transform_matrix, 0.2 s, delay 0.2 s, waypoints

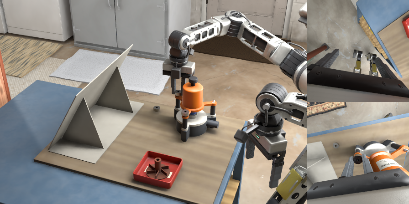R 440 -374 141, 0 0 -100, -80 60 0, 25. L 434 213 233, 0 0 -100, 0 -100 0, 110. Base. Camera 949 947 963, -25 -81 -52, -95 30 -1
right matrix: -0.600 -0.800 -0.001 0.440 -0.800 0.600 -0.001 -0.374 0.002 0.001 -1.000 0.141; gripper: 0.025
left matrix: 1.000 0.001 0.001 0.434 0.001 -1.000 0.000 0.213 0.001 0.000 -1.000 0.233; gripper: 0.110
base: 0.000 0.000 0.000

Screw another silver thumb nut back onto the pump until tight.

right matrix: -0.598 -0.801 -0.001 0.439 -0.801 0.598 -0.001 -0.375 0.002 0.000 -1.000 0.141; gripper: 0.036
left matrix: 1.000 0.001 0.001 0.433 0.001 -1.000 0.000 0.213 0.001 0.000 -1.000 0.233
base: 0.000 0.000 -0.001
